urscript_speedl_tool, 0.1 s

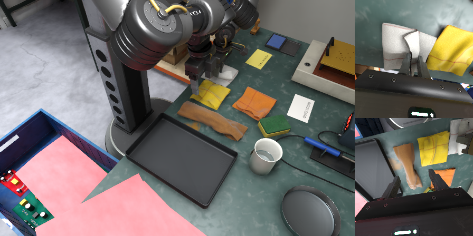R 82 582 598, 12 99 2, 54 -8 84, 75. L 171 710 793, 2 100 3, -57 3 -82, 19. Base. Camera 741, 0 79 61, 100 0 0

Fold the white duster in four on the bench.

speedl(in_tool([0.000, 0.000, 0.000, 0.00, 0.00, 0.00]), a=5) # right
rq_move(82) # right
speedl(in_tool([0.000, 0.014, 0.001, -0.10, -0.02, 0.00]), a=5) # left
rq_move(191) # left
set_base([0.000, 0.000, 0.00])
